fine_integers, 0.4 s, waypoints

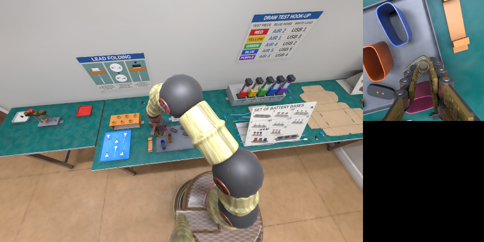R 462 352 48, 0 0 -100, 13 99 0, 18. Base. Camera 45 197 930, 51 0 -86, 1 -100 0
46192,35237,4792,-2004,-31341,-33,1824,0,0,0

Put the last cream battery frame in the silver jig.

46351,35044,10050,-1661,-31364,-33,1070,17,21,0
